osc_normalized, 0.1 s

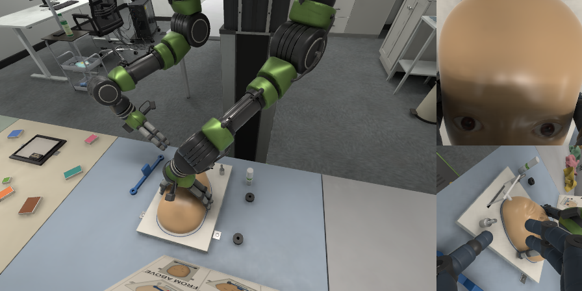R 323 -219 923, 17 77 -62, 54 46 71, 40, tips 0 -29 145, 12 28 147, -12 28 147. L 449 -101 837, 5 1 -100, 0 -100 -1, 126, tips 0 81 141, 12 -78 144, -12 -79 143. Base. Camera 736 121 1425, -65 -23 -72, -28 96 -5

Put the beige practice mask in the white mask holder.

[0.000, 0.000, 0.000, 0.000, 0.000, 0.000, 0.36, 0.000, 0.000, 0.000, 0.000, 0.000, 0.000, 0.000, 0.000, 0.000, 0.002, 0.000, -0.001, 0.000, 0.000, 0.000, -1.00, 0.000, 0.000, 0.000, 0.000, 0.000, 0.000, 0.000, 0.000, 0.000, 0.000, 0.000, 0.000]
